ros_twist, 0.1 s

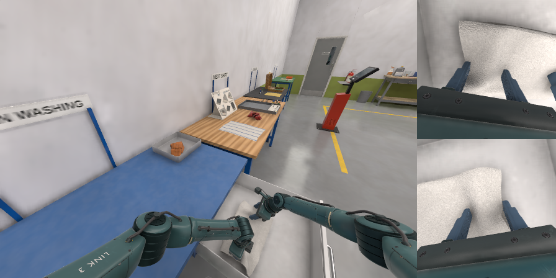R 566 -243 669, 33 35 -88, 82 -56 8, 60. L 402 -134 671, 14 -9 -99, 81 -56 17, 60. Base. Head 0 30. Camera 120 0 1375, 87 0 -50, 0 -100 0

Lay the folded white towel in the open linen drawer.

right_twist: {linear: {x: 0.007, y: 0.000, z: 0.061}, angular: {x: 0.00, y: 0.00, z: 0.00}}
right_gripper: {position: 0.060}
left_twist: {linear: {x: 0.001, y: -0.007, z: 0.071}, angular: {x: 0.00, y: 0.00, z: 0.00}}
left_gripper: {position: 0.060}
cmd_vel: {linear: {x: 0.000, y: 0.000}, angular: {z: 0.00}}
head: {pan: 0.00, tilt: 0.00}
